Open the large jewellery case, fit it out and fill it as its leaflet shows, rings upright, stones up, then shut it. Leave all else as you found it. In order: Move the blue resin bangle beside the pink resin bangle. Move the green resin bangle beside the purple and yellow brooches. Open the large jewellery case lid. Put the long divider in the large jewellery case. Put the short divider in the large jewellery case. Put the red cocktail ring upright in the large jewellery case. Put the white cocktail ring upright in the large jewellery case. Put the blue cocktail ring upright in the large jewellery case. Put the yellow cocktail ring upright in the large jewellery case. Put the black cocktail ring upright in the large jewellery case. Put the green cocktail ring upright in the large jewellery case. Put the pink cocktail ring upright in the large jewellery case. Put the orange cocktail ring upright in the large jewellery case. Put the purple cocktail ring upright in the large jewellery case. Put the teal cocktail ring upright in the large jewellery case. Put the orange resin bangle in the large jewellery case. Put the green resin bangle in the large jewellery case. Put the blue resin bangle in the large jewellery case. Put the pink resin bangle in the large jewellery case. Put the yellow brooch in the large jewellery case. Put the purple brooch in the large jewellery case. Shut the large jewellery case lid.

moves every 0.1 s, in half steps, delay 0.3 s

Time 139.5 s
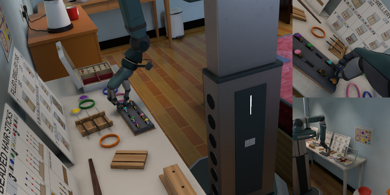C528 R460643512500600500408500461008t515535624i524558625m506559625e485502527

R500478500
R500468500
R503460501
R500458500
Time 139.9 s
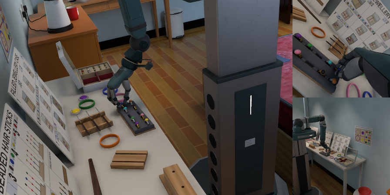C528 R460642512500600500408500461008t516536624i524558626m506558625e485501527

R500466500
R500480500
hold
hold
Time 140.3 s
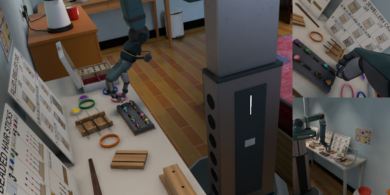C528 R460634512500600500408500461008t516536624i524558626m506558625e486493528

hold
R487498505500502500500
R472496511500506500500
R459496516500508500500
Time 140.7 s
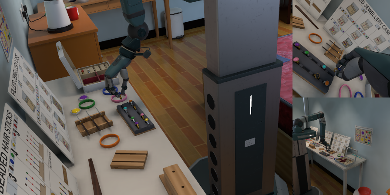C528 R460631512500600500408500461008t516536624i524558626m506558625e486491528

R453496517500508500500
R459496516500506500500
R472496511500504500500
R485496506
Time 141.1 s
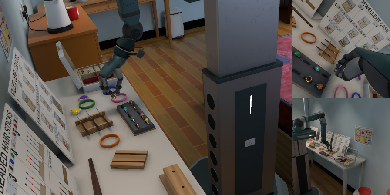C528 R453631515500600500406500465008t516536624i524558626m506558625e485490530

R495498504
hold
hold
R500500500500500500500
